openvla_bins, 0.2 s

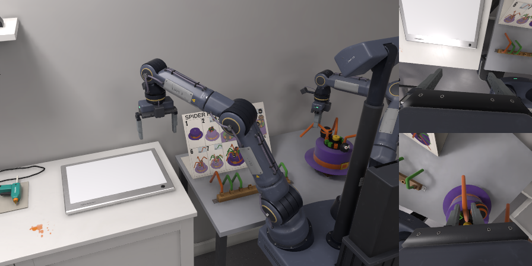R 551 -45 1760, 0 87 49, 54 -41 73, 26. L -146 -4 1308, 0 87 49, 93 -19 33, 110. Base. Camera 1048, 0 -87 -50

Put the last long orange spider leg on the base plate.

128 127 128 128 128 128 60 128 128 128 128 128 128 255 128 128 128
